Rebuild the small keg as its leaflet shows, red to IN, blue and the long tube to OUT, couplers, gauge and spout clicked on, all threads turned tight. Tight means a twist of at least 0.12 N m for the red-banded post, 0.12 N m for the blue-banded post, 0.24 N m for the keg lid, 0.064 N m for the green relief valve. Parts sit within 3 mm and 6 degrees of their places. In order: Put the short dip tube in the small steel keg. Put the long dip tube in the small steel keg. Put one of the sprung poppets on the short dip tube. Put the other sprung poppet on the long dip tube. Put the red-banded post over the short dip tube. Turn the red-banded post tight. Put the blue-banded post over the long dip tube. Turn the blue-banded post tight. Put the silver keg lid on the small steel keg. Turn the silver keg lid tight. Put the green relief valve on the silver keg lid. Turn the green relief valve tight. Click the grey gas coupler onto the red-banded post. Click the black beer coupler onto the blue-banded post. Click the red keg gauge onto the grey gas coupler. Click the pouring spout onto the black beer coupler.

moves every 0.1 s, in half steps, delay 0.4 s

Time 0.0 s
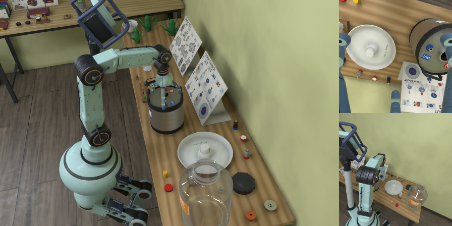C542 R479770577500600500508500600142t500418647i571541647m429541647e406693531

hold
R500496500
R500488500e498488501
R500476500e499474503
R500464500e497462503
R500454500e497460503
R500448500e496460501
R500454500e498462501
R502458499e499462503
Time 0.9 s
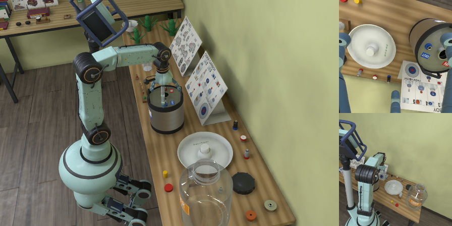C542 R479763577500600500508500600142t500418647i571541647m429541647e406688532

R502462499e501462502
R501458502e498460501
R500460500e498458501
R502458499e498456501
R502456499e498456501
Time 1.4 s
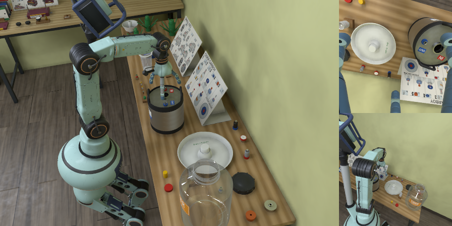C542 R479751577500600500508500600142t500418647i571541647m429541647e405677532

R501456502499500498500e498456501
R501462502e498456501
R500458500e499454503
R502460499e499452503
R502464499e501454504
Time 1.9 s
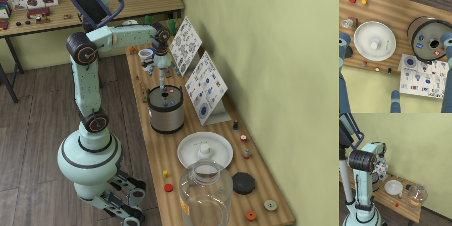C542 R480740577500600499508501600142t500418647i571541647m429541647e405666532

R500468500e500454504
R498480501501500502500e501458504
R498492501e501476504
hold
hold
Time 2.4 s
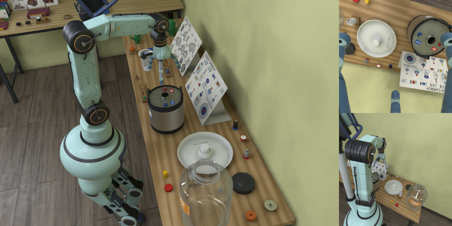C542 R480730577501600499508501600142t500418647i571541647m429541647e405653533

hold
hold
hold
B500501500
B500503501
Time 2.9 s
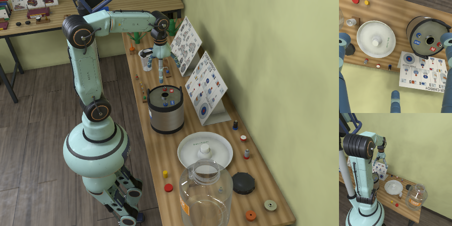C542 R479729577500600500508500600142t500418647i571541647m429541647e405650534

B499506503
B498510504
B497513505
B496516506
B496518508
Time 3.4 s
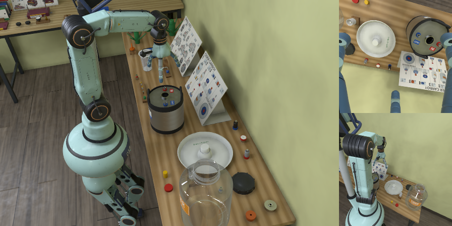C542 R479729579500600500507500600142t500418647i571541647m429541647e405650535

B495521509
B495524509
B494526510
R499500503 B494528512
B493530513
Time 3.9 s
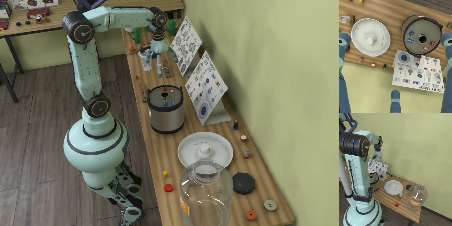C542 R477729590500600500505500600142t500418647i571541647m429541647e404650544

B493532513
B493534513
B492536514
B491537515
B491537515
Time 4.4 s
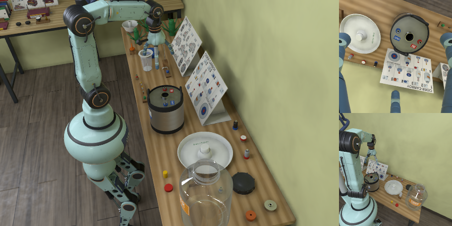C542 R472729609500600500500500600142t500418647i571541647m429541647e401650560

B492539516
B492539516
B491539516
B491539515
B491539515
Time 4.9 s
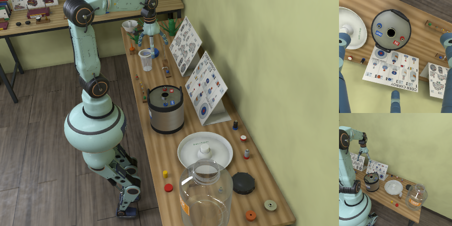C542 R463729636500600500494500600142t500418647i571541647m429541647e396650580

B491538516
B492537516
B492536515
B492535514
B493533513
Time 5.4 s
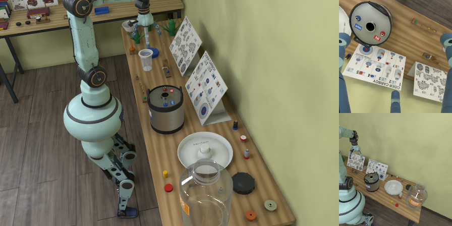C542 R455729658500600499489501599142t500418647i571541647m429541647e390650602

B493532513
B493530512
B494527511
B495525510
B495523509
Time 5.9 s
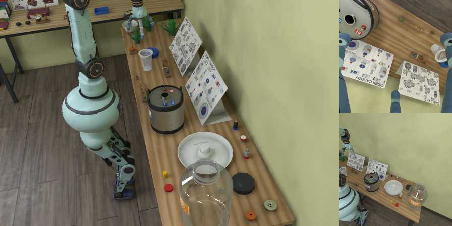C542 R444729682500600499483501599142t500418647i571541647m429541647e384650620

B495521508
B496517507
B497514506
B498511505
B498508503
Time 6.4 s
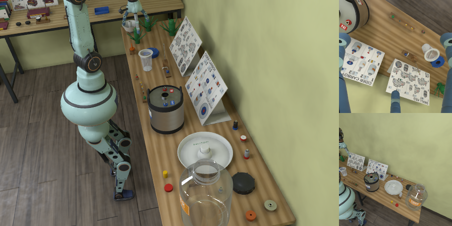C542 R438729695500600499480501598142t500418647i571541647m429541647e379650633

B499505502
hold
hold
hold
R499530498500498500500t500512500i490494500m510494500
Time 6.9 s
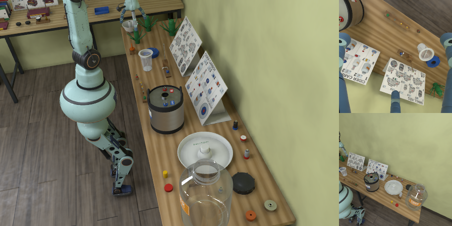C542 R434729701500600499478501598142t500418647i571541647m429541647e376650638

R499560498500496500500
R501582497500492500500t500511500i491495500m509495500
R503594497500488500500t500507499i491495499m509495499
R503606497500484500500t500506500i491495500m509495500
R501616497502480499500t500505500i491495500m509495500
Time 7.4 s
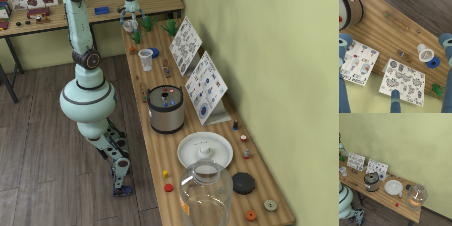C542 R435737701500600499476500597126t500429647i562535647m438535647e377650639

R500620500502480499500t500506500i490494500m510494500
R500616500501480497500t500507500i490494500m510494500
R500618500499480498500t500508500i490494500m510494500
R500618500500480500500t500508500i490494500m510494500
R502618499502480499500t500508500i490494500m510494500
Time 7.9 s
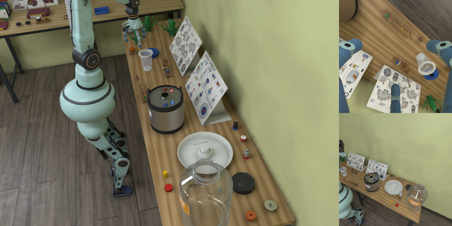C542 R435765700499600500462500593104t500437647i551529647m449529647e386651648

R502618499502482499500t500508500i490494500m510494500
R501618502501482497500t500508500i489494500m511494500
R499618503501480497500t500511500i489494500m511494500
R501598502502482499500t500512500i489494500m511494500
R500580500502486499500t500512500i489494500m511494500
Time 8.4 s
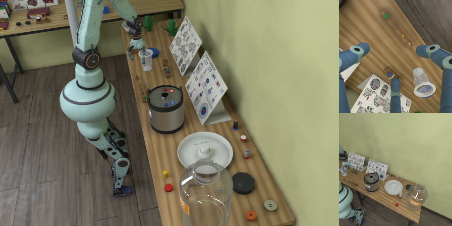C542 R435801700499600500444500583070t500450647i534520647m466520647e405660666

R500560500500490500500t500512500i495497500m505497500
R500542500500494500500t500513500i495497500m505497500
R500524500501496497500t500513500
R500512500t500507497i488493495m512493495
R500504500500500500500t500504500i499499500m501499500
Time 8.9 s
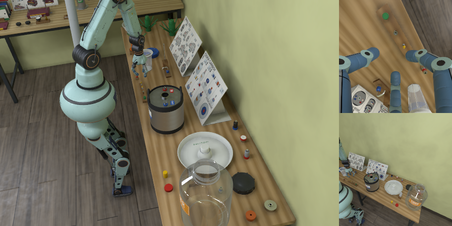C542 R435824700499600500433500574037t500468647i521512647m479512647e420676682

Rt500502500
hold
hold
R500520494503500501500i501501500
R496544491504500505500
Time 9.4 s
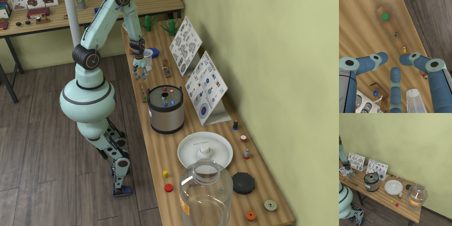C542 R434826700500600500432500574023t500478646i516509646m484509646e422678684

R496562489
R497566493503500501500
R498564494502502499500
R499558496500502496500
R499544498
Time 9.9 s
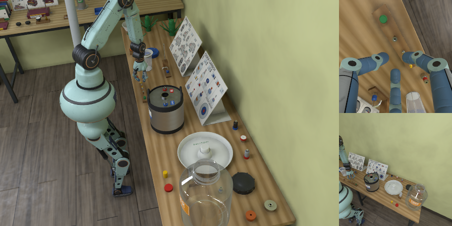C542 R434835699497600502432497574026t500479646i518511647m482510647e428685686

R500530500497500497500
R500518500497500497500
R500510500
hold
hold
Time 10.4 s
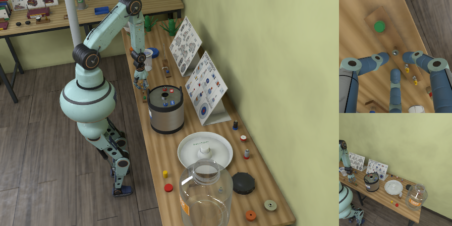C542 R434848698499600502433498574026t500479646i518511647m482510647e434698692

R500500500498500501500
hold
R500500500500500500500
hold
hold
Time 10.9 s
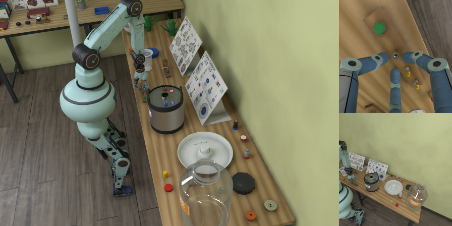C542 R434850698500600500433500574026t500479646i518511647m482510647e434699693

R500508500
R498518501
R500528500
R500534500
R501528502
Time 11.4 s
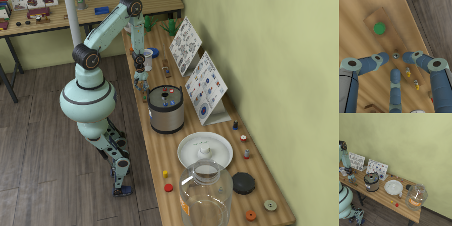C542 R434850698500600500433500574026t500479646i518511647m482510647e434700694

R501518502
R500510500
R500506500
hold
hold
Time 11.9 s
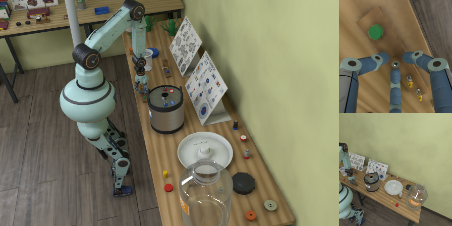C542 R433858698500600500433500574026t500479646i518511647m482510647e437707696

Rt500505500i495497500m505497500
hold
Rm506497499
Rt500505500i495497499m506497499
Ri495497500m505497500
Rt500505500m504498500
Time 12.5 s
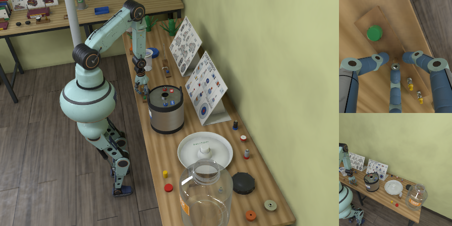C542 R434858698500600500433500574022t500481646i517510647m483509647e437708696

Rt500505500i496498500m504498500
Rt500505500i495497500m505497500
Rt500501500i497498500m505497500
Rt500502498i496498497m504498497
Rt500505497i493496495m507496495
